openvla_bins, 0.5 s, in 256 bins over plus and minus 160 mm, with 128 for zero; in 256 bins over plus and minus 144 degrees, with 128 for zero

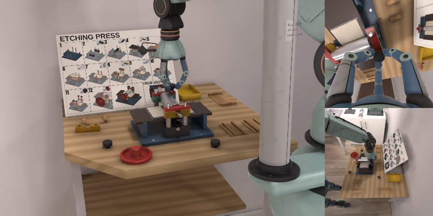R 28 -76 1166, 3 93 36, 56 -32 77, 22, tips 0 -19 146, 16 10 146, -17 8 146. Base. Camera 482, -2 -93 -36

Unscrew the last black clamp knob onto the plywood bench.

128 128 128 127 75 107 13 128 128 128 128 128 128 128 129 128 128 128 128
